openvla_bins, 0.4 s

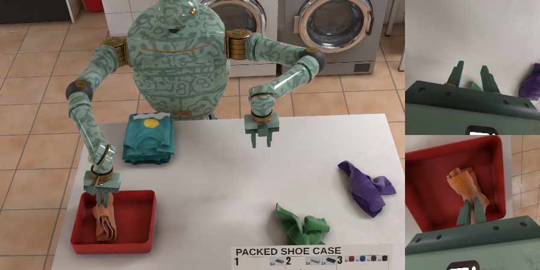R -328 226 1718, -10 80 59, -100 -8 -5, 9. L 202 28 1784, 7 70 71, 100 -8 -3, 39. Base. Camera 1455, -8 -71 -71

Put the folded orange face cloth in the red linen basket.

147 140 140 132 126 131 10 128 128 128 128 128 128 91 128 128 128
